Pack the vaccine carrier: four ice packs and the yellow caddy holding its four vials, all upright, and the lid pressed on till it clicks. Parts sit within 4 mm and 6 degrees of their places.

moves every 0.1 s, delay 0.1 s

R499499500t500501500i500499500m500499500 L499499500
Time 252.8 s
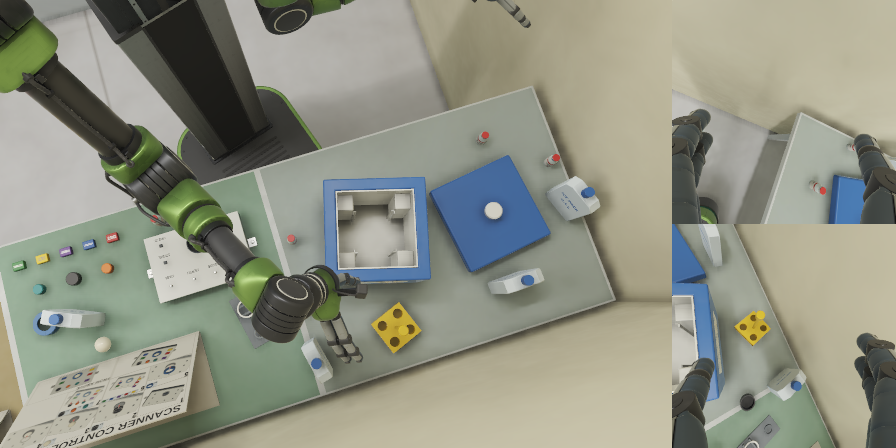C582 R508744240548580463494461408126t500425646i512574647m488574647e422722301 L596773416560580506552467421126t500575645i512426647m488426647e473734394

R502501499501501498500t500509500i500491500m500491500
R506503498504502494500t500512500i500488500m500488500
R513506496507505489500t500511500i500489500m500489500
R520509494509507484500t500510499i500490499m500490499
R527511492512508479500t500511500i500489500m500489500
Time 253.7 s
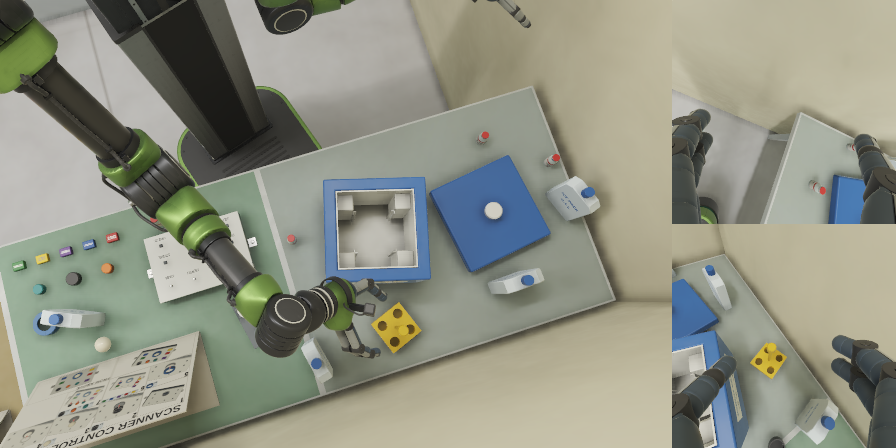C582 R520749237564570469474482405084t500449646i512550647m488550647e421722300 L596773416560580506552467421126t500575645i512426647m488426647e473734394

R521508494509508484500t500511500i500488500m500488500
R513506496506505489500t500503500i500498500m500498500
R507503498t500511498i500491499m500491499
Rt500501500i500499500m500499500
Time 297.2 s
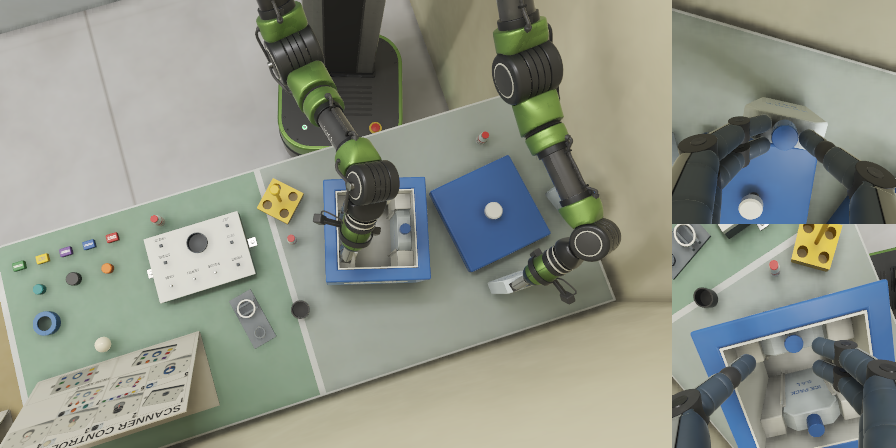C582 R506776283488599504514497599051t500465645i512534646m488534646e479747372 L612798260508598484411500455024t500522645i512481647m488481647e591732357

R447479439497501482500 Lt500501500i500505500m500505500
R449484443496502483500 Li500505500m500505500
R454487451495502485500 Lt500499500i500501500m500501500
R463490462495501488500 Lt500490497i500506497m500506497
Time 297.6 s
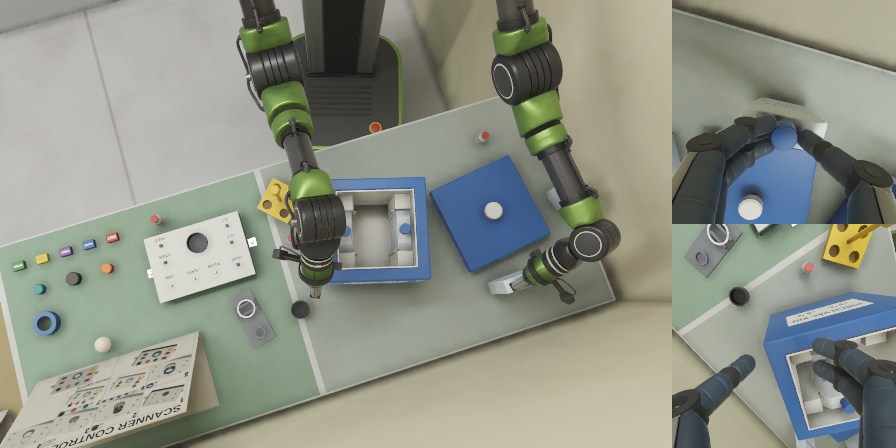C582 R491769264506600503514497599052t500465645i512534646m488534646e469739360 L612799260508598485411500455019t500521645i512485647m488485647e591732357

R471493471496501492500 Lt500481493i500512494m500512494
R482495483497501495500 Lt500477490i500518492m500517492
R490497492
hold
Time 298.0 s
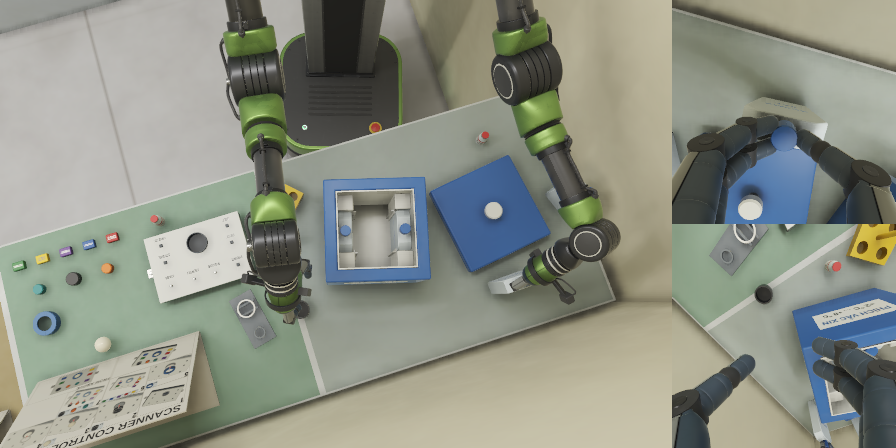C582 R481767252516599499515499599052t500465645i512534646m488534646e462734354 L612799260508598485411500455014t500518644i512487646m488487646e591732357

Lt500480491m500516493
hold
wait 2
L498497502
L498496502
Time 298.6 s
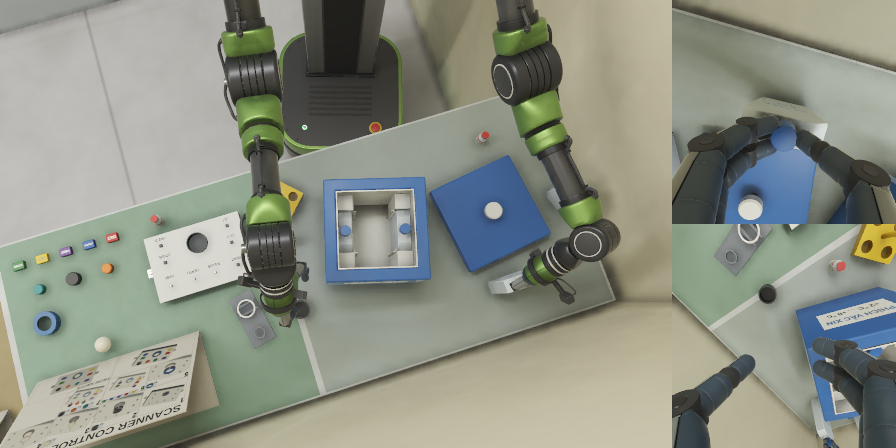C582 R481766252517599498516500599052t500465645i512534646m488534646e462734354 L612799260508598485411500455014t500518644i512487646m488487646e591732357

hold
L498496502
hold
hold
hold
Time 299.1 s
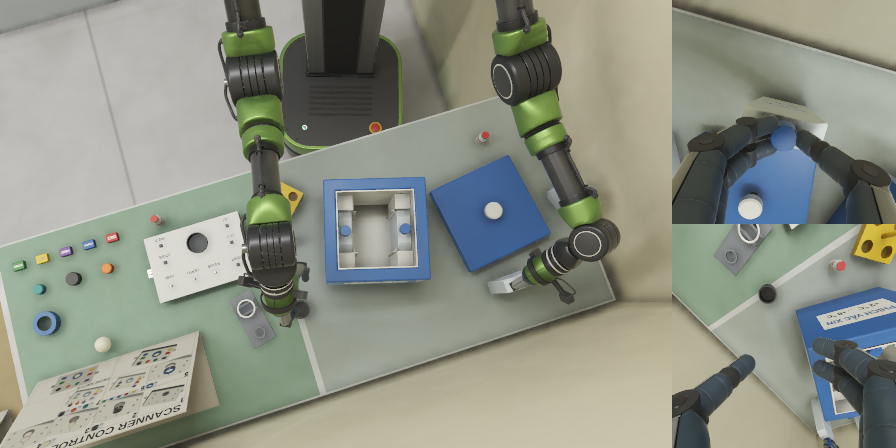C582 R481766252517599498516500599052t500465645i512534646m488534646e462734354 L612799260508599485411500455014t500518644i512487646m488487646e591733357

L498488501
L498479502
L496465502
L492456503
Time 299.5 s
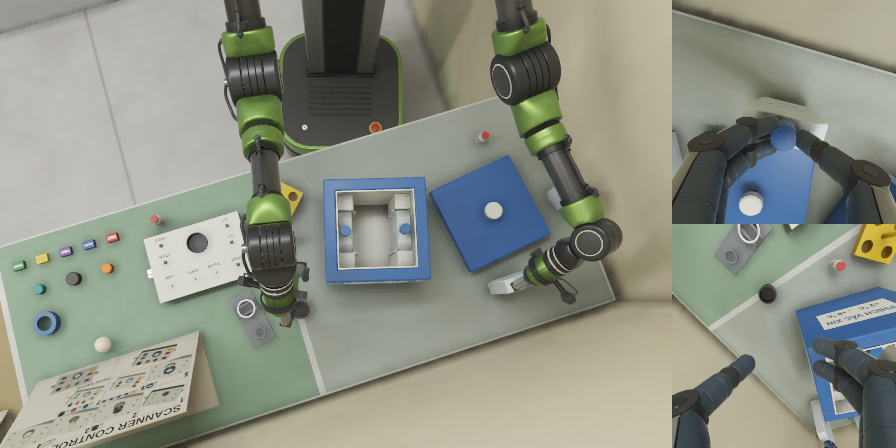C582 R481766251517599498516500599052t500465645i512534646m488534646e462734354 L612796260508598484411500455014t500517644i512487646m488487646e590733357

L482443503500502500500
L472435504500503500500
L460429505500504500500
L451427506500505500500
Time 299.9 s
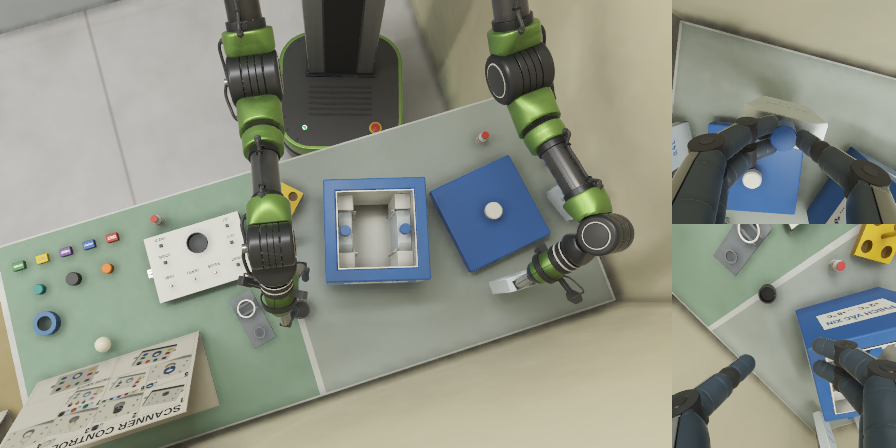C582 R481766252517599498516500599052t500465645i512534646m488534646e462734354 L606779260508598484410500456013t500517644i512487646m488487646e588735358

L445428507501505500500
L440429508501506500500
L437432508501506500500
L434435509500506500500
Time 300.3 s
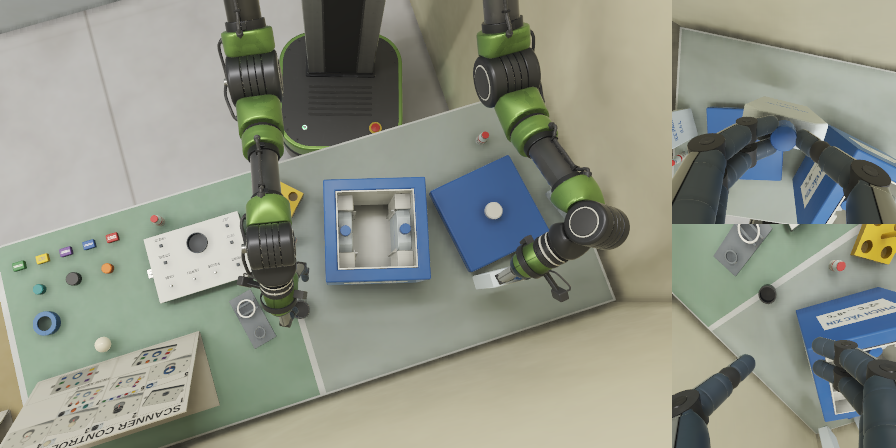C582 R481766252517599498516500599052t500465645i512534646m488534646e462734354 L590757262507598484408500462013t500517644i512487646m488487646e582735356

L429441510500506500500
L424449512500507500500
L419461513500507500500
L415474514500508500500
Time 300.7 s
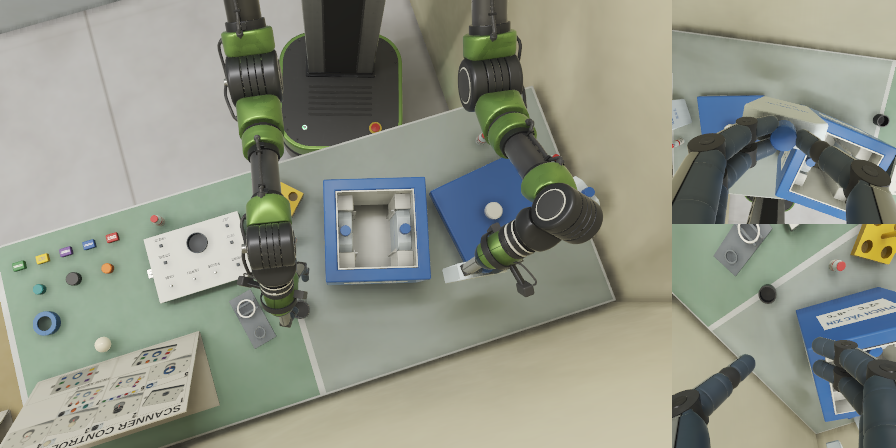C582 R481766252517599498516500599052t500465645i512534646m488534646e462734354 L568740264506598483405500468013t500517644i512487646m488487646e573732352

L414488516500508500500
L416498517500508500500
L425508517500508501500
L436514516500507501500
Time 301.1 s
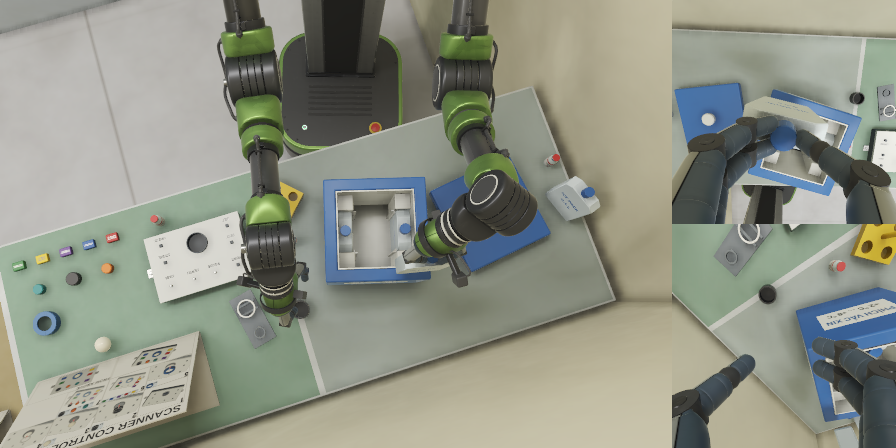C582 R480766252517599498516500599052t500465645i512534646m488534646e462734354 L541736269505598483403501476013t500517644i512487646m488487646e560733351

L451517513500506501500
L464516511
L479510507
L489505504500501500500
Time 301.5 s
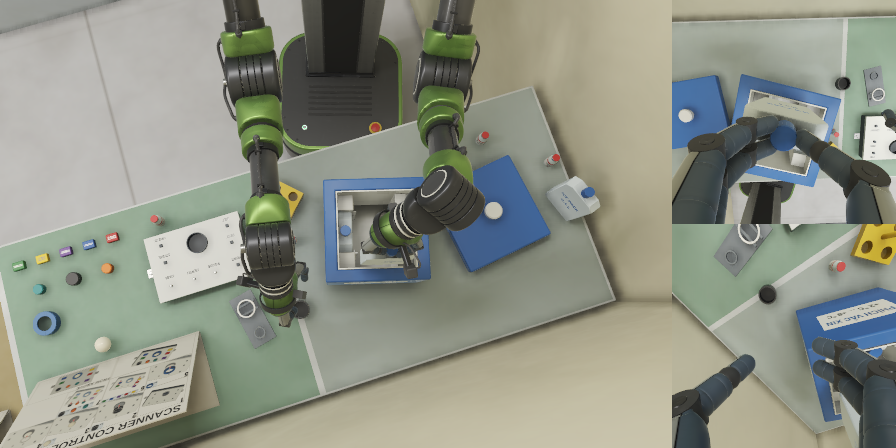C582 R480766252517598498516500599052t500465645i512534646m488534646e462734354 L525742272503598483402500482013t500517644i512487646m488487646e552736355

hold
hold
hold
L500497502
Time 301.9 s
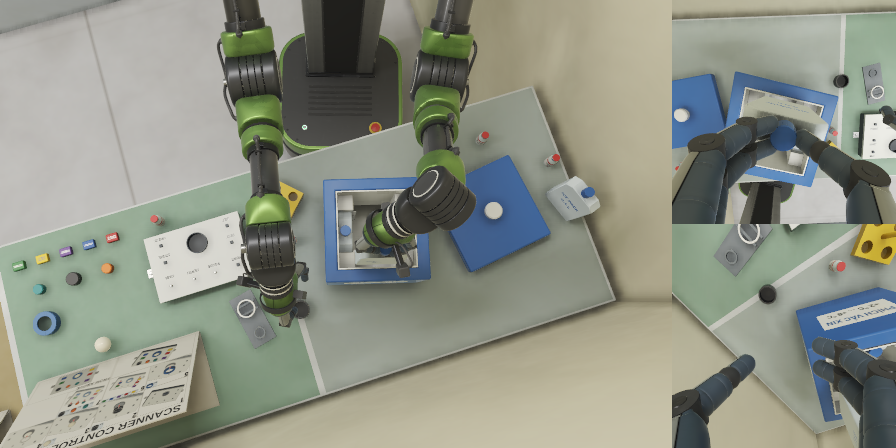C582 R480766252517598498516500599052t500465645i512534646m488534646e462734354 L524743273503598483401500483013t500517644i512487646m488487646e550737356

hold
hold
L501498502
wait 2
L501502501502500499500
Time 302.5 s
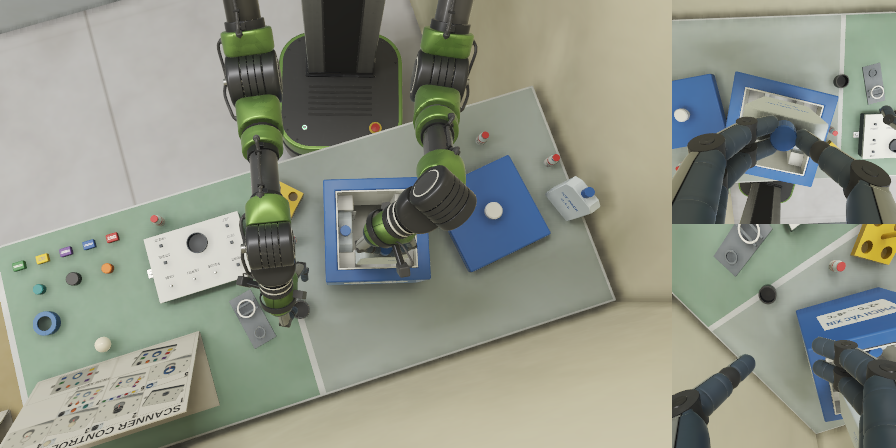C582 R480766252517598498516500599052t500465645i512534646m488534646e462734354 L524743273503598483401500483013t500517644i512487646m488487646e550737356

L501505501505500498500
L500509501506500498500
L500512501506500498500
L500515501
